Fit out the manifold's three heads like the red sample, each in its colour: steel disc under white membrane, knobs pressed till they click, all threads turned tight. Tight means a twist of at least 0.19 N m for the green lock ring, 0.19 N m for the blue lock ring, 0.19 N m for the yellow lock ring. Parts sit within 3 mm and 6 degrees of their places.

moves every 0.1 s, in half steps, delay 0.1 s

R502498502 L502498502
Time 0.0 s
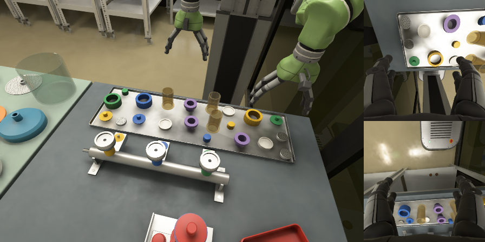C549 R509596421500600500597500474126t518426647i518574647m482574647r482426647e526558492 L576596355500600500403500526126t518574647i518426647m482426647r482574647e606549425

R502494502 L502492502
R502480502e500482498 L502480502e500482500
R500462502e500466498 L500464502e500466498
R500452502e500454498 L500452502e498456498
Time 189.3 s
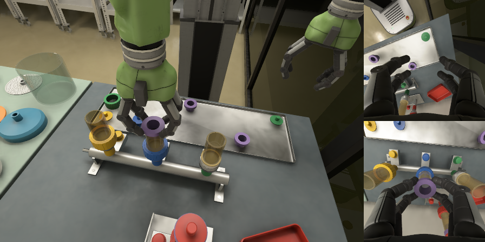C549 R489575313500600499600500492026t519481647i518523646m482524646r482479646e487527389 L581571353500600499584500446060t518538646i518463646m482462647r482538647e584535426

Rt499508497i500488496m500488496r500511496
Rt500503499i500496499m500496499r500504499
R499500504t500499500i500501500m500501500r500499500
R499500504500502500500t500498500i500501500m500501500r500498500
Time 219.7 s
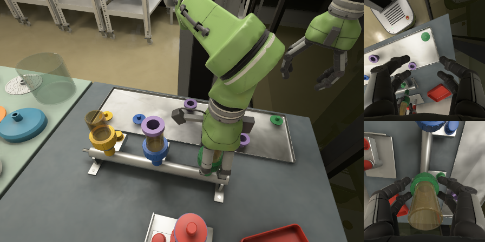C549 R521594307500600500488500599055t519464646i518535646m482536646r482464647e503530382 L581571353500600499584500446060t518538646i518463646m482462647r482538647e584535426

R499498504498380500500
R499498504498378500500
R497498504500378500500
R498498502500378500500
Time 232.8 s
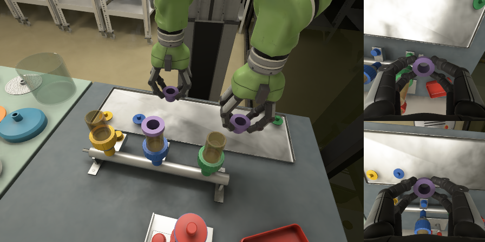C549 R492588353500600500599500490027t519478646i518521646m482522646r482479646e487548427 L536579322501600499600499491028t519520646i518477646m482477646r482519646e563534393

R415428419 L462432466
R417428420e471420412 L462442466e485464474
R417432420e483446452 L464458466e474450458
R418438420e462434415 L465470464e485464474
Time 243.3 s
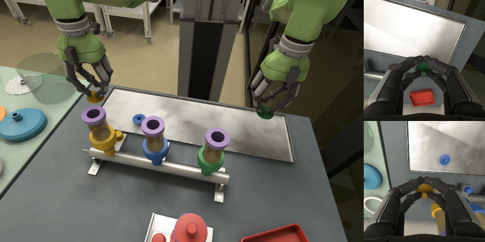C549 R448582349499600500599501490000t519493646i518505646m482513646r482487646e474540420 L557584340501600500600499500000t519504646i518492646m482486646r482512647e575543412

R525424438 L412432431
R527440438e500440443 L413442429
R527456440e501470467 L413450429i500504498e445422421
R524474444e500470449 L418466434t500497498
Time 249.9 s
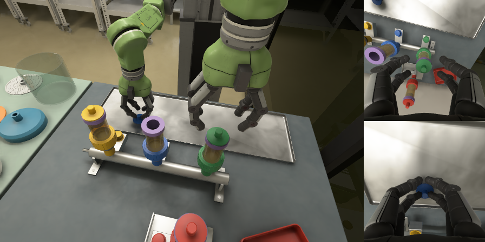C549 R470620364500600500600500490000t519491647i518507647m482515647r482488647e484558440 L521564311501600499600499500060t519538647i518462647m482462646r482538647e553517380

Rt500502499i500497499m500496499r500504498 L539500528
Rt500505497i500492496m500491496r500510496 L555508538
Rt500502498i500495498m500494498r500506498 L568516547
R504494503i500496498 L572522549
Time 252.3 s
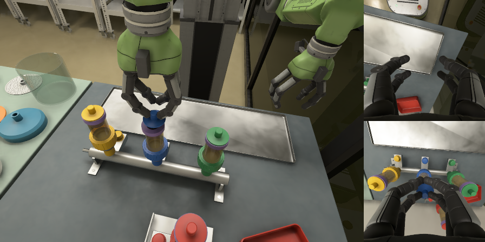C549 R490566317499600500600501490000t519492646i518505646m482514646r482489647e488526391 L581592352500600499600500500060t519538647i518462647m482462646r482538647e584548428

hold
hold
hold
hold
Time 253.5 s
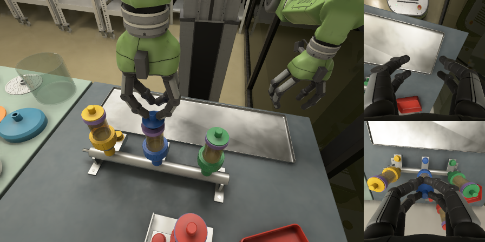C549 R490566317500600500600500490000t519492646i518505646m482514646r482489647e488527391 L581592352500600500600500500060t519538647i518462647m482462646r482538647e584548427

R497518504
R499516504
R501512504
R500504502
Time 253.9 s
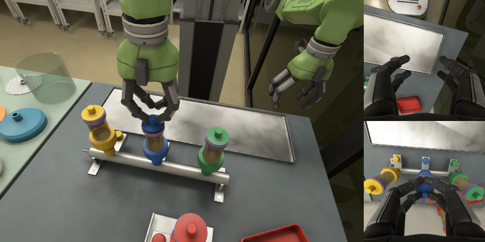C549 R489570317500600500599500490000t519492646i518505646m482514646r482489647e487529392 L581592352500600499600500500060t519538647i518462647m482462646r482538647e584548427

hold
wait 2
Rt500499500i500500499m500498499r500502499
Rt500487501i500514501m500508500r500491500
Rt500475501i500527501m500519500r500478500
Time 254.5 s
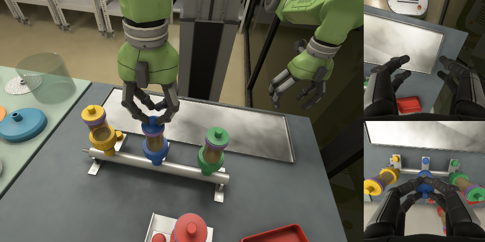C549 R489570317500600500600500490000t519491646i518506646m482515646r482488647e487530392 L581592352500600499600500500060t519538647i518462647m482462646r482538647e584548427

Rt500473500i500531501m500522500r500475500
hold
R501494504
R501482504m500504500
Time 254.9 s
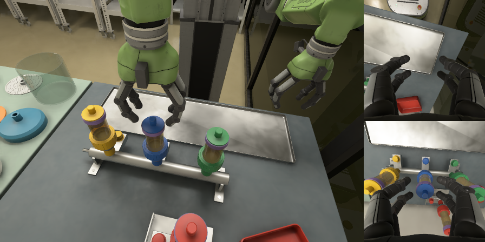C549 R489570317500600500600500490058t519463647i518537647m482536647r482464647e487530392 L581592352500600499600500500060t519538647i518462647m482462646r482538647e584548427

R499470504
R499462504r500499500
R498464510
R496486530
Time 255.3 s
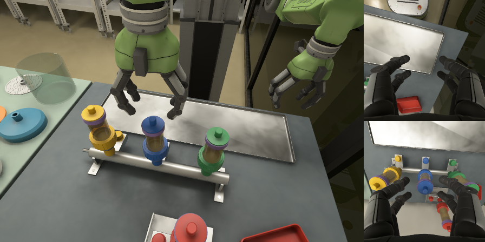C549 R489565318500600499599500490060t519462647i518538647m482538647r482462647e487527392 L581592352500600499600500500060t519538647i518462647m482462646r482538647e584548427

R491514553
R486540577
R481554592
R481568600
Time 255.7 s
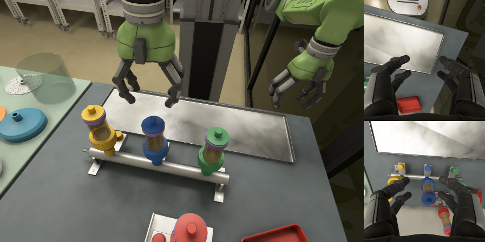C549 R487569329500600499600500490060t519462647i518538647m482538647r482462647e486530401 L581592352500600500600500500060t519538647i518462647m482462646r482538647e584548427

R481576600
R483578594
R485572585
R489560563
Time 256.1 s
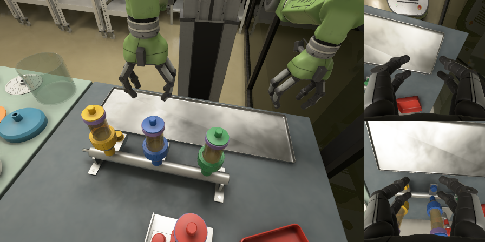C549 R483584349500600499600500490060t519462647i518538647m482538647r482462647e485544421 L581592352500600499600500500060t519538647i518462647m482462646r482538647e584548427

R492546541
R496526520
hold
hold
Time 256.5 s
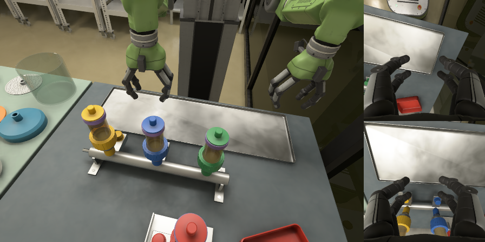C549 R481592356500600499600500490060t519462647i518538647m482538647r482462647e485551430 L581592352500600499600500500060t519538647i518462647m482462646r482538647e584548427

R502498502
hold
hold
hold
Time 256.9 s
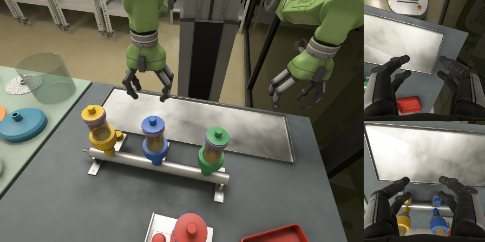C549 R482592356500600500600500490060t519462647i518538647m482538647r482462647e485551431 L581592352500600499600500500060t519538647i518462647m482462646r482538647e584548427

hold
hold
hold
hold
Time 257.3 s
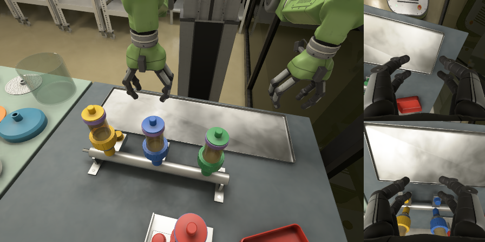C549 R482592356500600500600500490060t519462647i518538647m482538647r482462647e485551430 L581592352500600499600500500060t519538647i518462647m482462646r482538647e584548427

done
